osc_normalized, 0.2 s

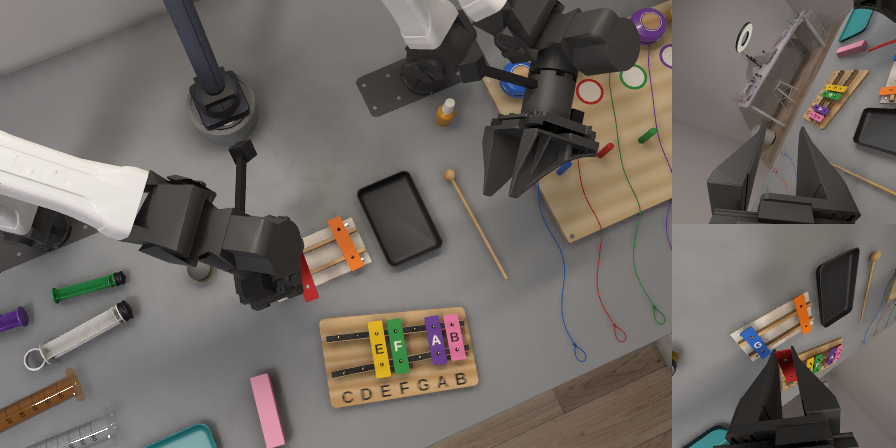R 241 12 79, 27 39 -88, 10 90 43, 19. L 299 262 190, 80 -56 -21, -44 -30 -85, 42. Camera 424 -3 938, -21 9 -97, 40 92 0

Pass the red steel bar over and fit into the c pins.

[0.041, -0.021, 0.042, 0.231, 0.023, -0.011, 0.76, -0.006, -0.122, -0.023, 0.070, -0.104, -0.135, -0.12]
